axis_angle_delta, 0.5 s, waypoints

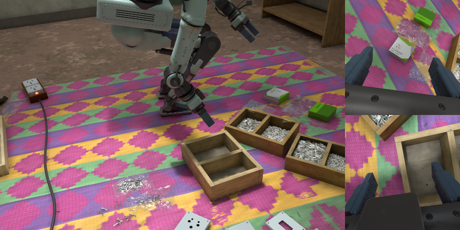R 75 -443 184, 48 11 -87, 23 -97 0, 94. L 416 -2 327, 61 -36 -71, -50 -86 0, 94. Camera -115 -1442 829, 6 85 -53, 99 -12 -8

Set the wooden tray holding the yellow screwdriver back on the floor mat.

done
